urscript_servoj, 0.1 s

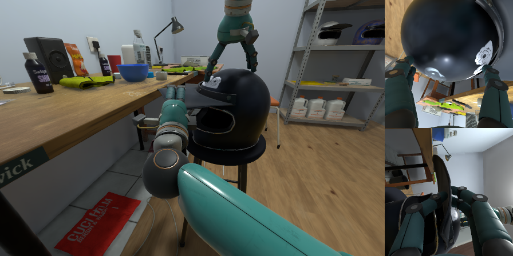R joints 41 3 -35 96 85 53 -92, 573 -27 10, 96 -12 25, -25 1 97, 0, tips 0 -11 144, 12 5 145, -12 4 145. L joints 144 6 -115 44 -63 56 162, 643 -193 62, 39 -14 -91, -9 98 -19, 126, tips 0 75 145, 12 -74 146, -12 -74 147. Torso joints 305. Camera 177 -12 107, 89 -12 -44, -13 -99 0
servoj([0.7139, 0.0545, -0.6157, 1.6763, 1.4778, 0.9259, -1.6064]) # right
rq_move(255) # right
set_thumb([0.000, -0.011, 0.144]) # right
set_index([0.012, 0.005, 0.145]) # right
set_middle([-0.012, 0.004, 0.145]) # right
servoj([2.5101, 0.1047, -2.0108, 0.7719, -1.1075, 0.9755, 2.8353]) # left
rq_move(0) # left
set_thumb([0.000, 0.075, 0.145]) # left
set_index([0.012, -0.074, 0.146]) # left
set_middle([-0.012, -0.074, 0.147]) # left
set_torso([0.305])

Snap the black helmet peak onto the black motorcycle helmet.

servoj([0.7130, 0.0594, -0.6132, 1.6763, 1.4784, 0.9236, -1.6020]) # right
set_thumb([0.000, 0.017, 0.128]) # right
set_index([0.012, -0.018, 0.131]) # right
set_middle([-0.012, -0.019, 0.132]) # right
servoj([2.5076, 0.1053, -2.0128, 0.7741, -1.1093, 0.9736, 2.8359]) # left
set_thumb([0.000, 0.074, 0.146]) # left
set_index([0.012, -0.070, 0.149]) # left
